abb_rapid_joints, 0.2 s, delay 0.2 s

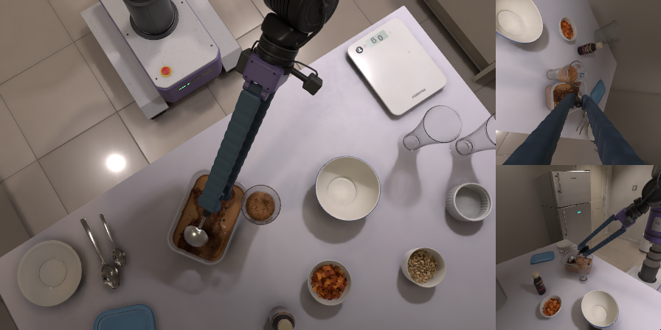R joints -8 52 107 -89 43 66, 835 -165 167, 34 -63 -69, 26 -64 72, 21. Torso joints 270. Camera 945 -158 985, -15 9 -98, 55 84 0
MoveAbsJ [-8.2,52.3,107.3,-89.4,42.6,65.5], vmax, fine, tool0;
g_MoveTo 20.9;
Set_torso [269.7];

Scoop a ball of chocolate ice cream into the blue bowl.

MoveAbsJ [-8.1,53.4,107.1,-90.2,42.4,66.6], vmax, fine, tool0;
g_MoveTo 0.1;
